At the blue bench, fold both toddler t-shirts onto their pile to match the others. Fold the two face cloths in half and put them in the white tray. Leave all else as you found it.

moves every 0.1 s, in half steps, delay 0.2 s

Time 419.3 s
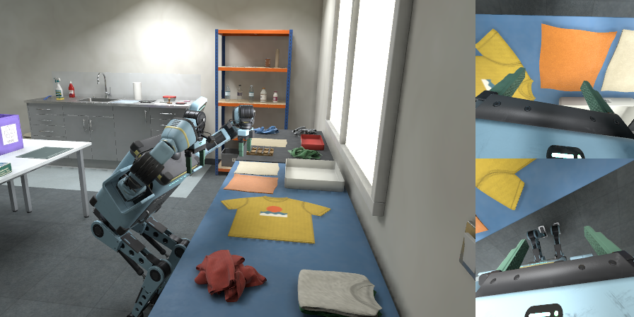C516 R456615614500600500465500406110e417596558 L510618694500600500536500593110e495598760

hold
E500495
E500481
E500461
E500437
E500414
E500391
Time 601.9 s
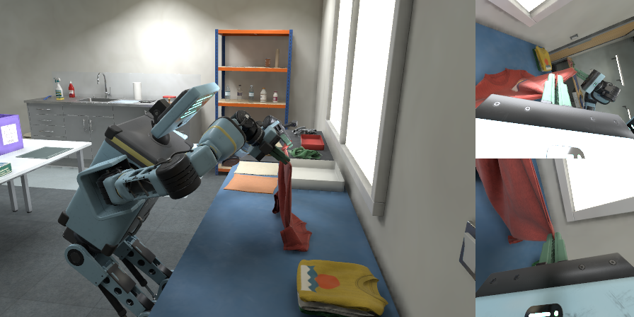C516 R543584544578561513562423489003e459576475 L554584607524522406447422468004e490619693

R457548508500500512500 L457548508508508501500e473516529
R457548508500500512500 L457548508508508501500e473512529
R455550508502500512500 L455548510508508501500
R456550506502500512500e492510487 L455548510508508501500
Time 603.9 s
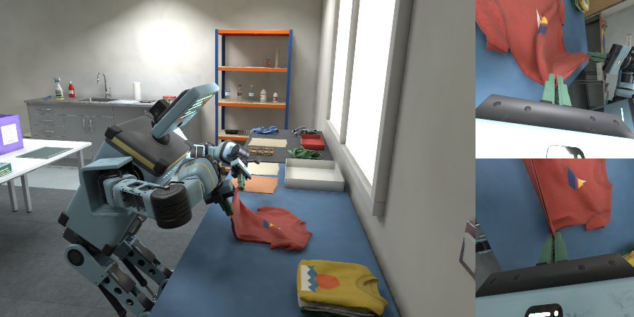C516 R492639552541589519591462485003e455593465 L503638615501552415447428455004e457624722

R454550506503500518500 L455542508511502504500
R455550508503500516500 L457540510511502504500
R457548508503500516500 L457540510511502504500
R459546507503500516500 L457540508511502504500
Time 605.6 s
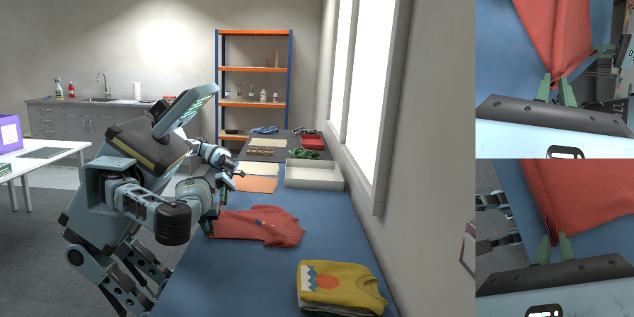C516 R473660555518596523598486483018e456606465 L484656619495564423450432447018e448617727

R500496500500500500503 L500498502500500500504
R497488496 L501492514
R497482494 L502488524
R497488496 L501492518
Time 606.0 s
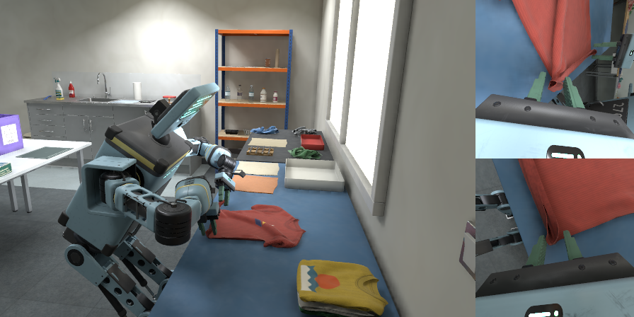C516 R473660555518596523598486483034e456605465 L484656619495564423450432447035e448617727

R500496500
hold
hold
hold
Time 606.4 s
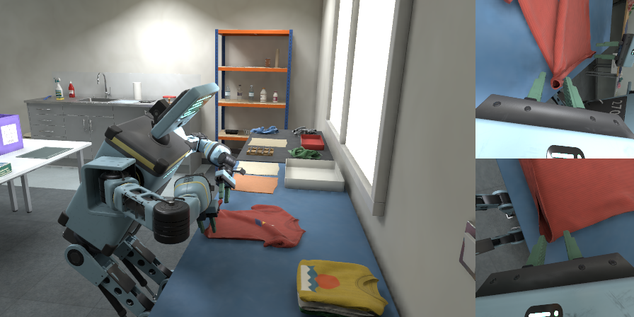C516 R473657555518596523598486483034e455604465 L484654622495564423450432447035e445611729

hold
hold
Le498512498
hold
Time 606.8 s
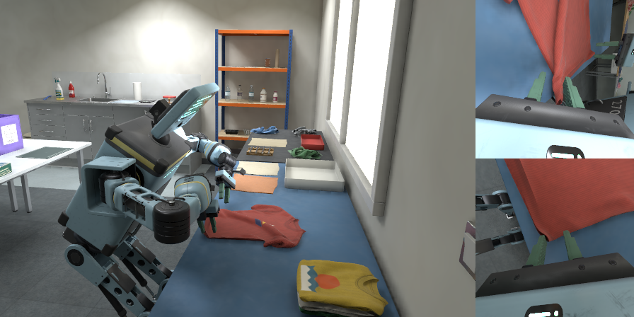C516 R473657555518596523598486483034e456604465 L484654622495564423450432447035e445611729

Le494524499
Le493532497
Le493534495
Le493538493
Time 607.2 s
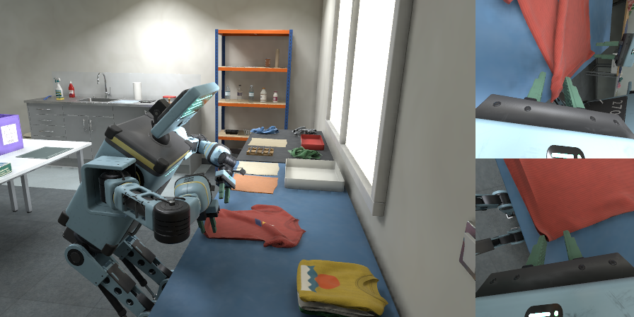C516 R473658555518596523598486483034e455604465 L484654622495564423449432447035e445615729

L500502500e490548492
Le491558485
Le491560483
Le490562479
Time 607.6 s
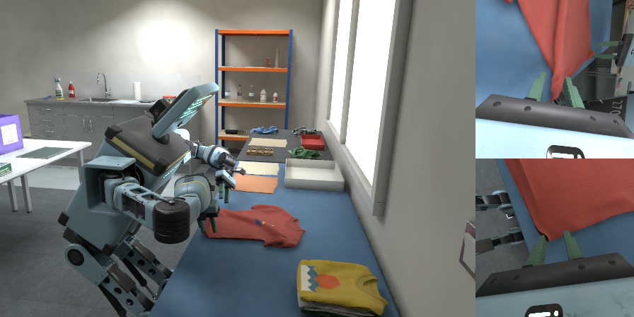C516 R473657555518596523598486483034e455604465 L484654622495564423450432447035e443623727

Le491566473
Le492568469
Le494568465
Le495566460
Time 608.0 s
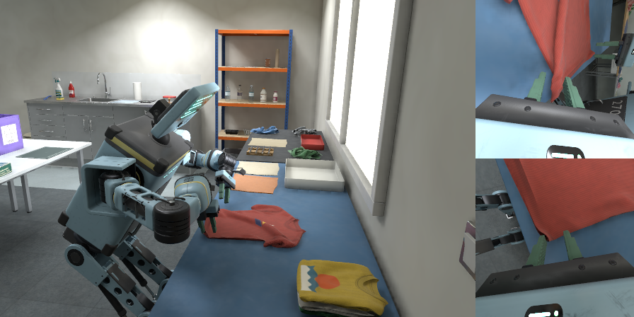C516 R473657555518596523598486483034e455604465 L484654622495564423449432447035e440637723

Le496564456
R498498498 L498498502e496558456
R494486491 L499492516e492538469
R493474483 L502484532e491508494
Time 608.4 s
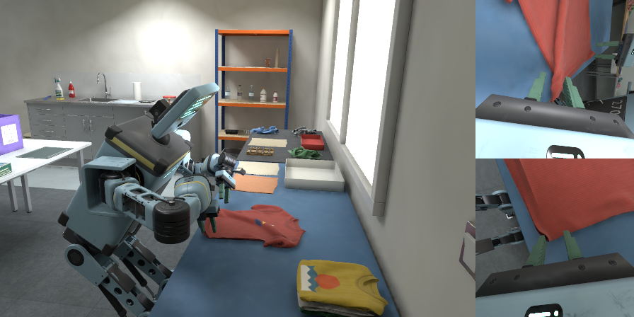C516 R473657555518596523598486483034e456604465 L485654622495564423449432447035e439652715

R490464477 L504474542e490486514
R491458473500502502500 L504468546502498502500e495478519
R495460472499510504500 L506466535507492507500
R496464476499516504503 L508464521512486510503
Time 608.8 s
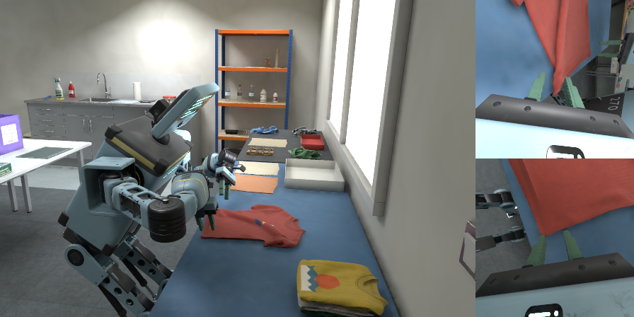C516 R471652551518596523598486483034e452601462 L485651629495564423449432447035e436656712

R500468476499522504500 L515462516516480511500
R502470475497526507500 L519464513517478513504
R506470477497526507500 L524464510517480515500
R510470478497526507504 L530462509517480515506
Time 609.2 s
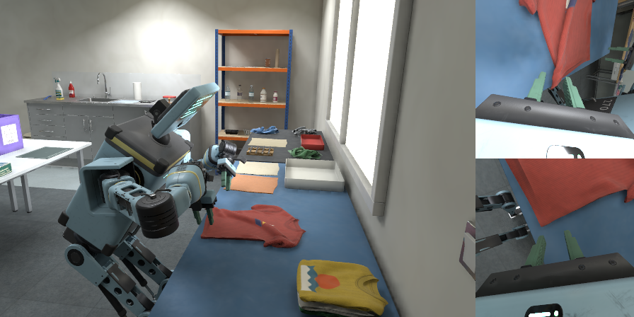C516 R471644546517596521595489472037e447596458 L487643635499570429460434436035e441647717

R512474477497526507500 L536460506519478515500
R516476479497526507500 L540460505519476513500e567458486
R519478480499524506500 L545458504517476513500e579486463
R523482482499524506503e498484500 L551458499517478515503e585486454
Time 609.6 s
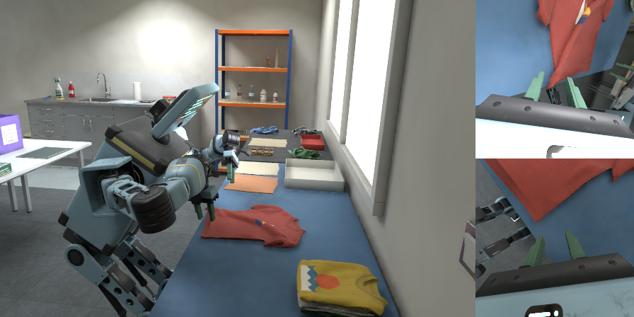C516 R472638541516597515589492456041e445592457 L492636636500578438476440424041e452631721

R527484481497526507500 L554456496519480515500e582466457
R527486483497524507500 L554458496516480511500e567450466
R523492490499520506500 L544466496514484510500e547452477
R515496495499514504500 L530476497509488506500e530462484
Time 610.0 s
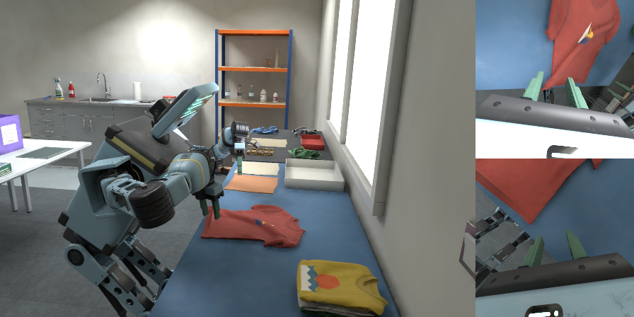C516 R477634537514598511580496440044e445589458 L502626637501586449496450414044e470626713

R508498497 L514488499e511482494
L504496499e502494500
hold
hold
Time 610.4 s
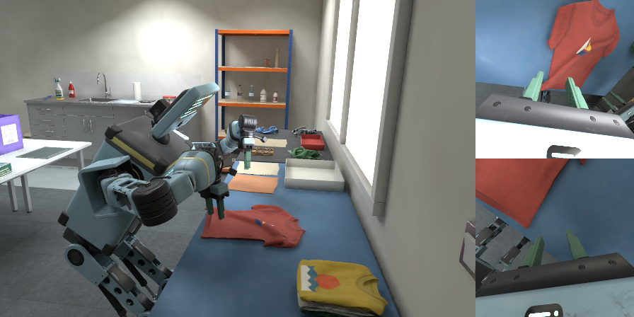C516 R481632534511599508571498430044e446588459 L511620636500591458509458410044e477618709

R497502509500504500500 L509500484502500498500e512492490
R495506515500510500500 L522502466505500495500e527482479
R494510521500514502500 L533504447509502494500e539472467
R492512526499516504503 L540506438511502492503e545468455
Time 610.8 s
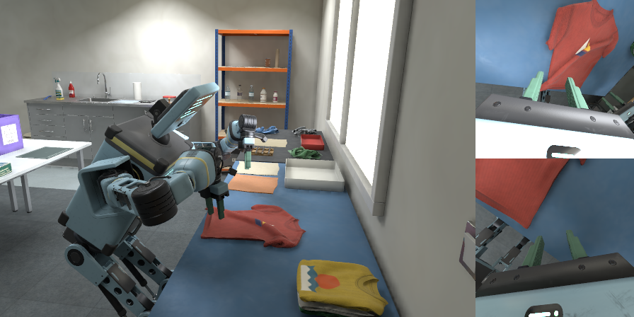C516 R481632535511599508570498429044e447588459 L512620635501591458509458410044e478618708

R491514528499518504500 L543508435510500490500e545478447
R491514528501518504500 L543512435510500490500e544482441
R491514528500518502500 L541512434510502490500e542486438
R491516528500518502500 L539514434510502490500e539488434
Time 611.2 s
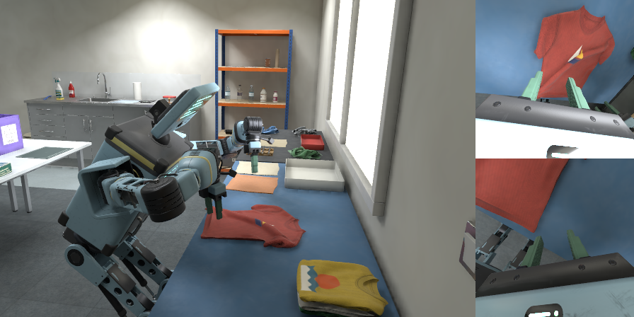C516 R479635541510599506561499421047e452587463 L520621622505594465506465407047e488612699

R492516526501518504500 L540516438510500490500
R492516526501518504500 L538518438510500490500
R492516526499518504500 L538520438511500492500
R492516524499518504503 L538520440511502492503
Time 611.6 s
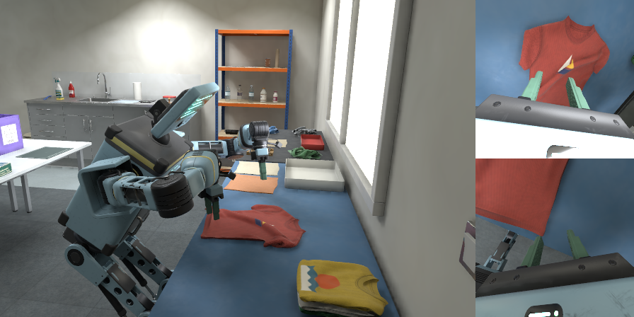C516 R477638547508600505549500413047e457587468 L529624608511596473503473404047e496609684

R494516523500518502500 L536520441510502490500
R496516523500518502500 L534522443510500490500
R494518523501518504500 L534522443510500490500
R496518523501518504500 L534522443510502490500
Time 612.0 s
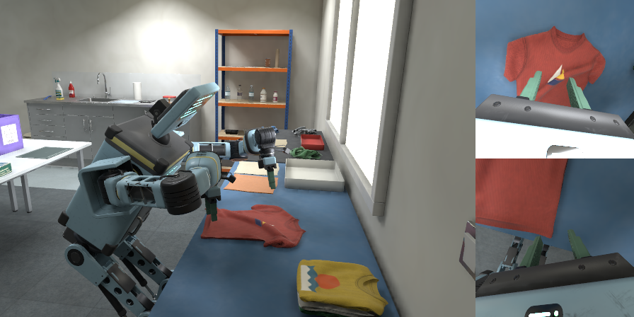C516 R476642552506600503537501407050e461587473 L537629594517597481500481402050e502608670

R496518521498520502500 L533526445508500490500
R496520521498520502500 L533532445507498493500
R496520521500518502500 L531538448507498493500
R498520521500518502500 L531542448507500493500
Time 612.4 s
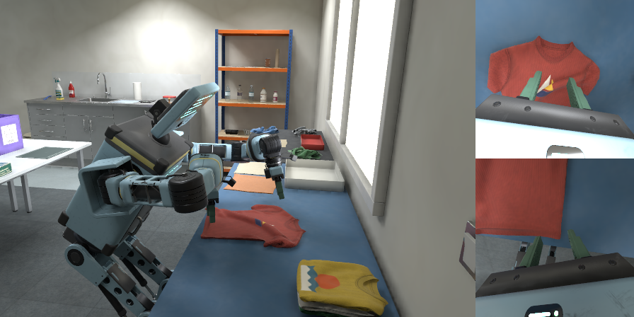C516 R475645557504600503525502403050e466588478 L544633583523597488499488401050e504607655

R497522519498520502500 L529546448507500493500
R497524519498520502500e515502526 L529552448507498493500
R497524519498520502500 L530556450507498493500
R499522516500518502500 L526554453505500493500
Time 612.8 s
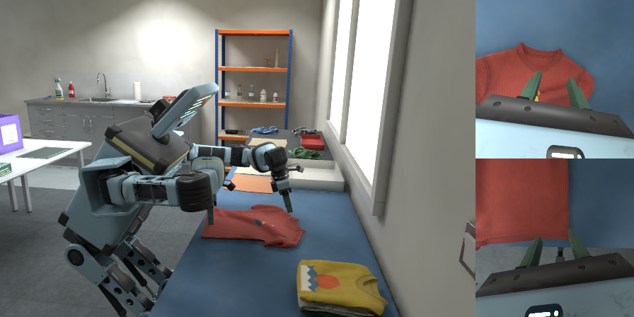C516 R474650561502600501510501401050e469590484 L551642571528596494499494400050e504608641

R498516513500514502500 L520544464505500493500
R499512508500510502500 L514532475
R499506504500506500500 L506516487
R498502502 L501504496500500498500
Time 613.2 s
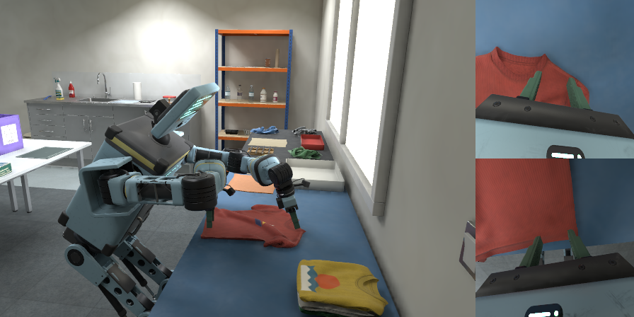C516 R473655565500600500494500400050e472591488 L557654560533594500500500400050e501610627

L500500500
hold
hold
R500506500 L500506500
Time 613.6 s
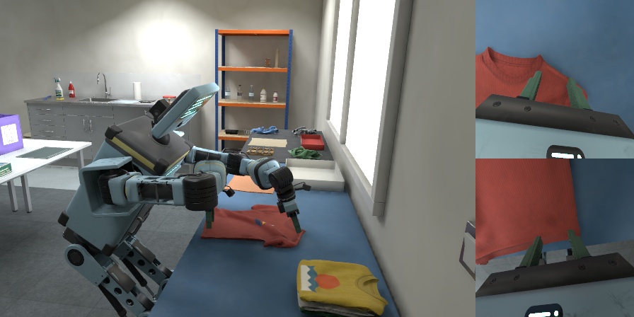C516 R473656566500600500492500400050e472592488 L558656558534594500500500400050e500611624

R498512500500500500497 L500510500500500500497
R494516501 L500514502
R492518501 L500518502
R492522501 L500520500
R492522501 L500520500
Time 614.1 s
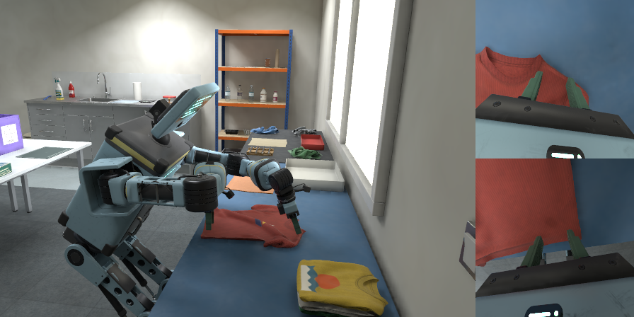C516 R473658566500600500492500400047e473593489 L558657558534594500500500400047e500612625

R492522501 L500518500
R492520501 L500518502
R494516501500500500497 L500516500
R496512501500500500496 L500510500
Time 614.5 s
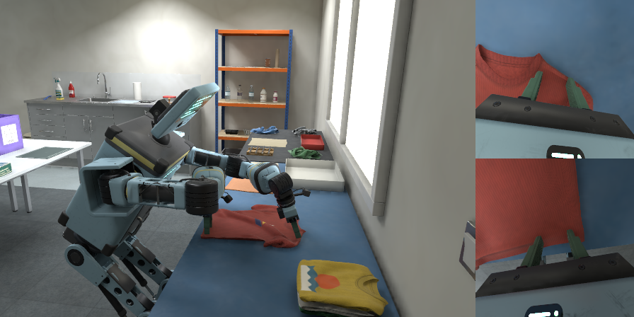C516 R471663566500600500492500400047e473596489 L558662559534594500500500400047e500614625

R498508498500500500508 L500508500500500500497
hold
R498508498498500502500 L500508500500500502490
hold
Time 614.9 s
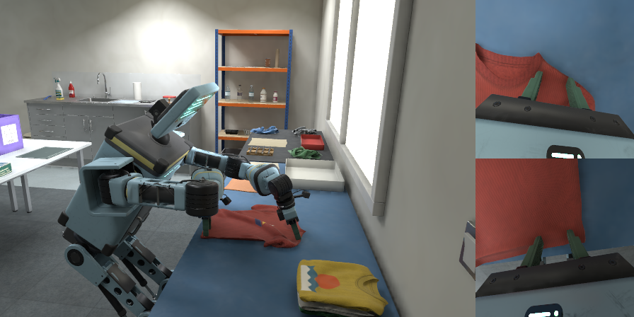C516 R470665567501600500492500400047e473597489 L558664559535594500500500400047e499615625

L500508500500500502510
hold
hold
hold
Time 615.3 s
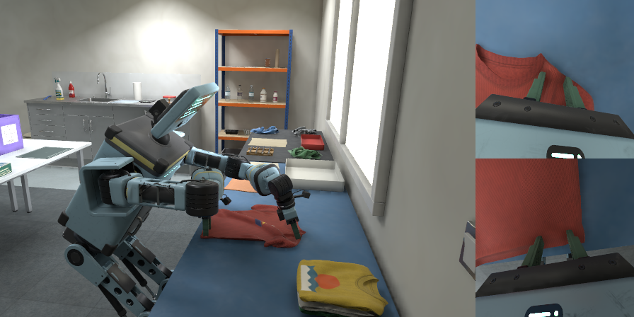C516 R470665567501600500492500400045e474597490 L558664559534594500500500400037e499615625

hold
R500508498500500502493 L500508500500500500490
L500508500500500500490
hold
L500508502500500502504
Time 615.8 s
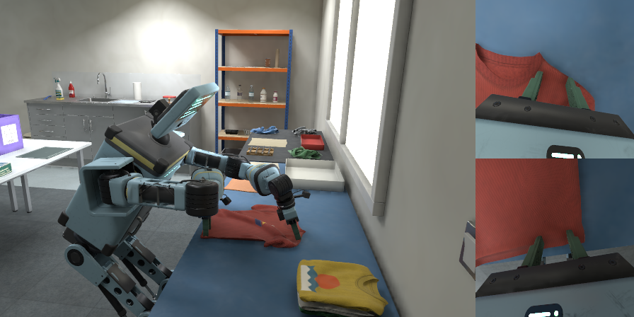C516 R470665567500600501492501400042e473597489 L558664559534594500500500400041e499615625

R500508500498500500494 L500508500500500502497
hold
hold
hold
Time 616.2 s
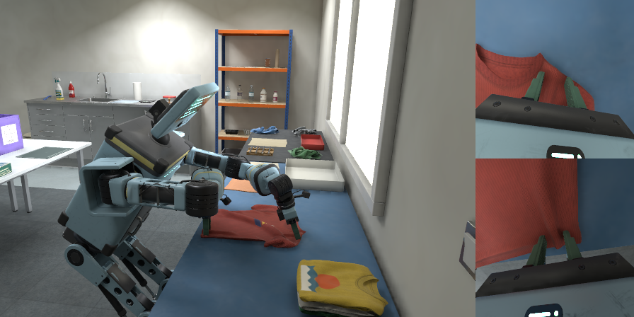C516 R470665567500600500492500400033e474597490 L558664559534594500500500400040e499615625

R500508498500500502495 L502508502500500500493
hold
hold
hold
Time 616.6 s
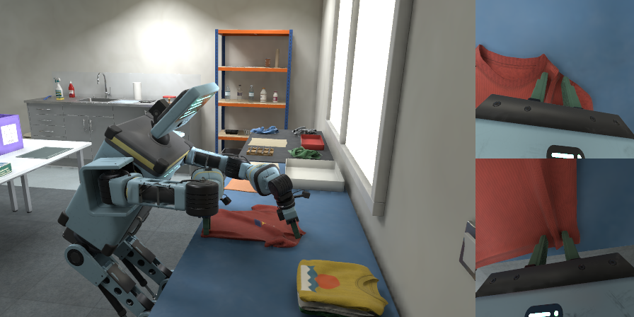C516 R470665567500600500492500400028e474597490 L558664559534594500500500400028e499615625

R500508498498500500494 L500508500500500502495
hold
hold
hold
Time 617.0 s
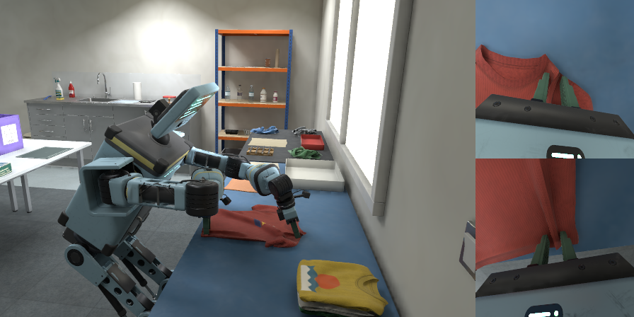C516 R470665567500600500492500400023e474597490 L558664559534594500500499400022e499615625

R502508498500500500494 L500508500500500500494
hold
hold
hold
R500508498500500502494 L500508500500500502494
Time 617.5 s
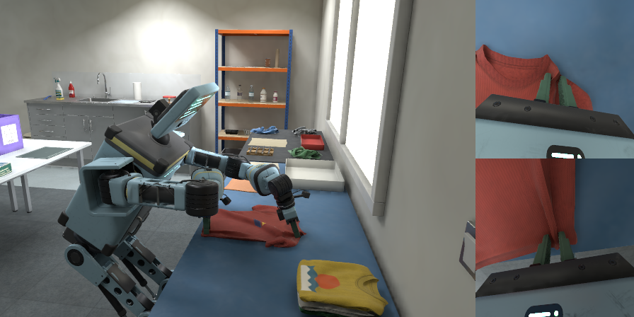C516 R470665567501600500492500400017e474597490 L558664559535594500500499400017e499615625

hold
hold
hold
R500508500498500500494 L502508500500500500494
R500508498498500500494 L502508500502500500494
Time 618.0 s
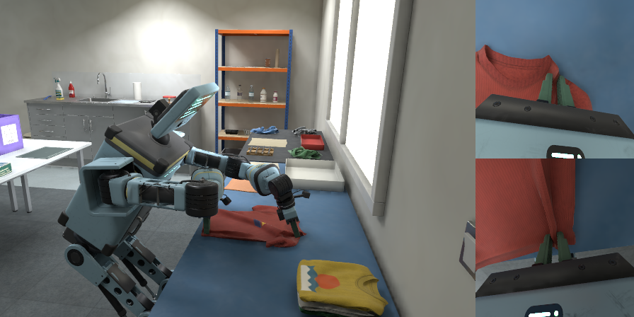C516 R470665567500600501492501400012e473597489 L558664559534594500500499400011e499615625

L500508500
Le500496502
hold
L500508500498500502490
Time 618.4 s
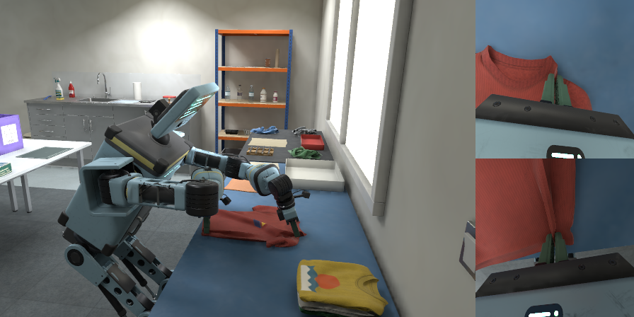C516 R470665567501600500492500400004e474597490 L558663559535594500500500400004e499615624

hold
hold
hold
hold
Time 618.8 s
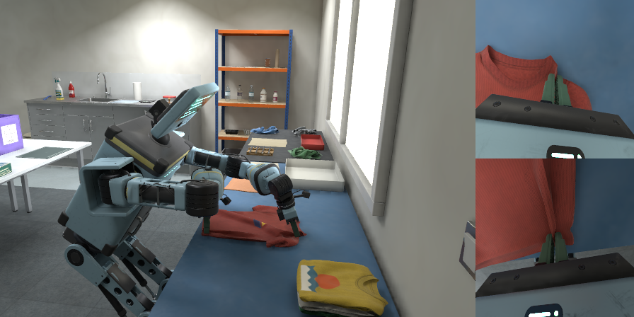C516 R470665567501600500492500400004e474597490 L558664559534594500500500400004e500615625

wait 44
R502498498 L502498500
R502486498 L504486499
R502470500 L506470497
R502458500e496468499 L504458497
R502454500 L504454499
R502456502 L506456501
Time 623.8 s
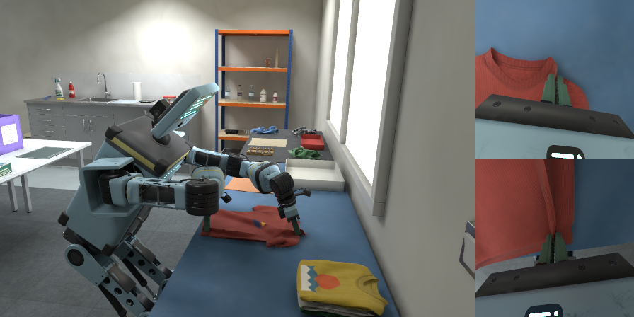C516 R470661566500600500492500400004e473595489 L559660559534594500500500400004e500613624

R502466502 L506466499
R502478500 L504478499
R500490498 L502488500
hold
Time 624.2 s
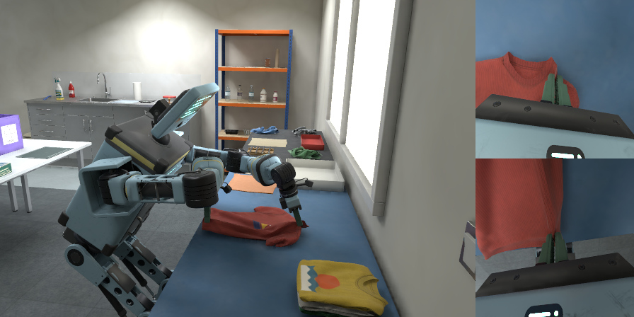C516 R470652566500600500492500400004e472589489 L560651558534594500500500400004e500608623

R500500500
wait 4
R501490492500494500500 L500492512500494500500
R502478479500486500500 L503480526498488500500
R505466469498480500500 L504468542498482500500
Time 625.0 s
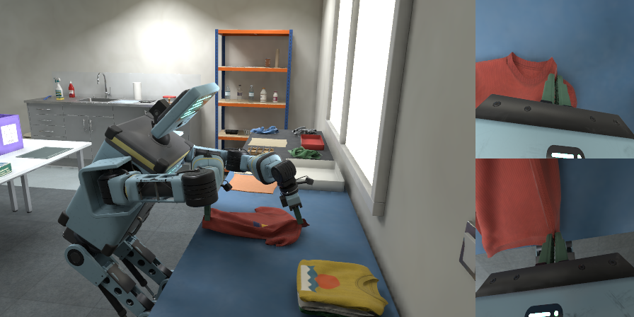C516 R470651566500600500492500400004e472589489 L560650558534594500500500400004e500607623

R507460460496474501500 L503462550498480502500
R511458459496472501500 L503460552496478503500
R513458459496472501500 L503460550496476503500
R517456460496472499500 L501460549496476503500
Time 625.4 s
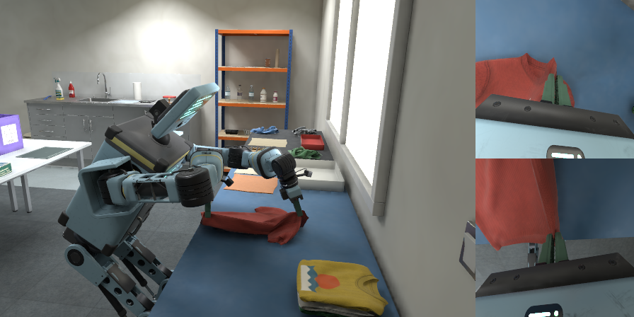C516 R472644560500600499507499400004e468586483 L561644567533594502512498401004e502605630

R518458464496472499500e478480478 L500458545496478501500
R520456466496472501500e478478480 L500458545496478501500
R521456468496474499500 L500458543496476501500
R525456469495474497500 L497458541496476499500
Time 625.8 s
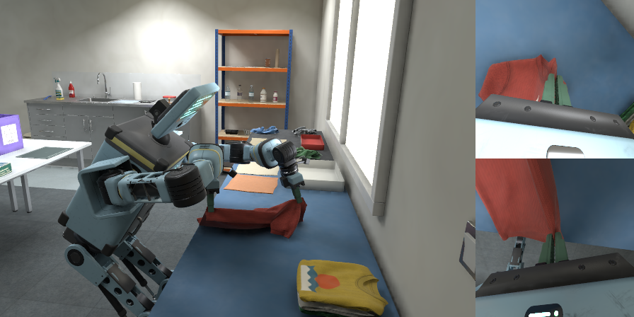C516 R475634551502600496528496404004e463582476 L561634577532595505529495405004e503602637

R529456470493476495500 L497456539493476497500e502480532
R533454470493476495500 L497454539491476497500e502476532
R535452471493476495500 L495454540491476497500e499472537
R537454471493476495500e487478498 L493454538491476496500e497466537
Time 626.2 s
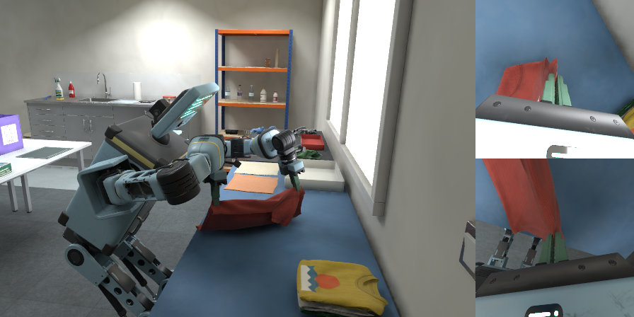C516 R481625544505600493547492412004e459579473 L561625586532595507546491412004e504598644

R541454470493476493500e482464499 L492450536491476496500e494460536
R544454472493476493500e486470501 L492454534491476497500e491460530
R546454473493476493500e492480503 L494454532491476497500e491458528
R548458475493476493500 L495458529493476497500e489462526
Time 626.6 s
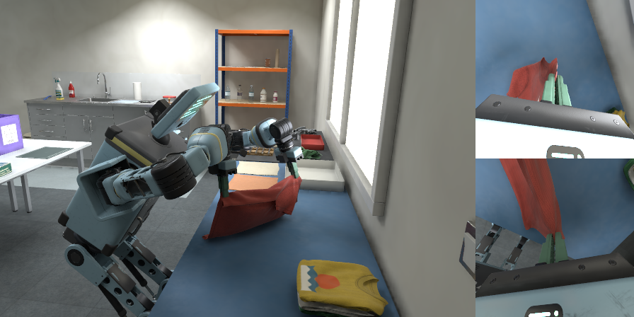C516 R490614538510599489562485423004e456574472 L559615595533594506561484422004e503591653

R548458475493476493500 L497458527491476497500e488460523
R549460477493476493500 L498460521491476496500e489462516
R549462479493478493500 L499462516491476496500e492474510
R551464479493480493500 L500464512493480495500e493480505
